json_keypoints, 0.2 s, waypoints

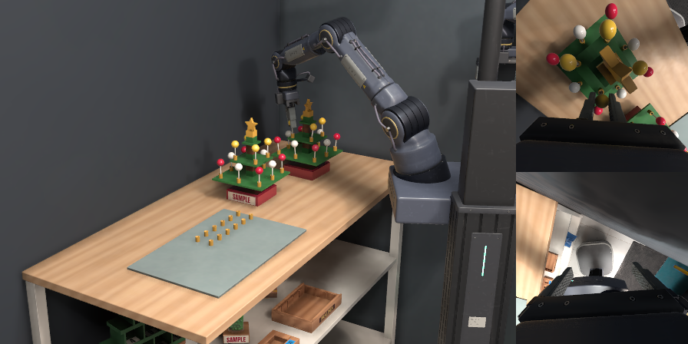R 358 -118 360, 0 0 -100, 0 -100 0, 110. L 451 542 185, -5 -14 -99, -95 -29 9, 23. Base. Camera -2098 464 962, 93 7 -35, 8 -100 0
{"right": {"points": [358.5, -118.3, 480.0, 358.2, -53.4, 360.0, 358.2, -183.4, 360.1]}, "left": {"points": [456.8, 558.3, 303.6, 430.1, 535.8, 186.8, 471.2, 548.4, 182.9]}, "base": [0.0, 0.0, 0.000]}

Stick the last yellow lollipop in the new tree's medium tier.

{"right": {"points": [358.2, -118.3, 480.1, 358.1, -53.4, 360.0, 358.1, -183.4, 360.1]}, "left": {"points": [456.7, 558.3, 303.7, 430.6, 536.0, 186.8, 470.5, 548.2, 183.1]}}
